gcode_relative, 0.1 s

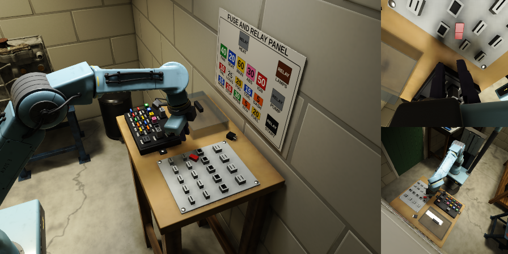R 682 69 935, 16 -6 -98, -69 -72 -7, 19. Base. Camera 425 -567 1509, 31 71 -63, 92 -40 0

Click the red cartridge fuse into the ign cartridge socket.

G91 G1 X5.0 Y-9.0 Z-8.1 A1.4 B2.6 C-3.2 S18.9
